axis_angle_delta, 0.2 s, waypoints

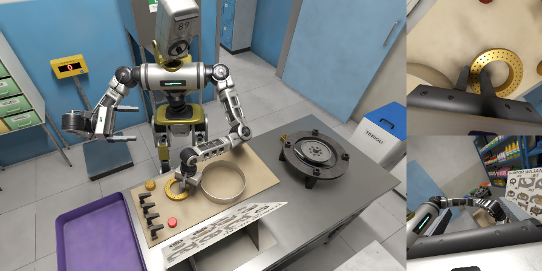R 410 -118 402, -6 99 -10, 96 3 -28, 110. L 469 53 33, 15 -8 -99, -48 -88 0, 24. Base. Camera 1018 111 946, -70 2 -71, 4 100 -1

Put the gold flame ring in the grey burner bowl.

right position: 0.0 0.0 0.0
left position: -0.1 0.5 2.4; rotation: -0.09 -0.06 0.99 2.0; gripper: 0.0
base: 0.0 0.0 0.0
